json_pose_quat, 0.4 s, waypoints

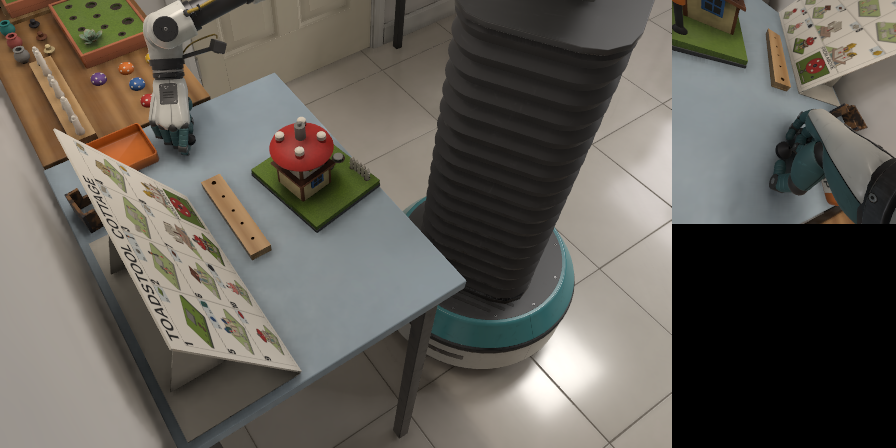R 415 -578 796, 0 1 -100, 86 51 1, 21, tips 17 22 106, 17 72 107, 7 43 74, -10 40 66, -22 39 60. Base. Camera 1043 107 1684, -52 -29 -80, -46 89 -2
{"arm": {"position": [0.415, -0.578, 0.796], "rotation": [0.001, -0.496, -0.868, -0.005], "gripper": 0.021, "thumb": [0.017, 0.022, 0.106], "index": [0.017, 0.072, 0.107], "middle": [0.007, 0.043, 0.074], "ring": [-0.010, 0.040, 0.066], "little": [-0.022, 0.039, 0.060]}, "base": [0.000, 0.000, 0.000]}

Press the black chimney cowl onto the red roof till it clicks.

{"arm": {"position": [0.414, -0.577, 0.794], "rotation": [0.000, -0.496, -0.868, -0.002], "gripper": 0.014, "thumb": [0.017, 0.027, 0.106], "index": [0.017, 0.067, 0.107], "middle": [0.007, 0.043, 0.073], "little": [-0.021, 0.039, 0.059]}}
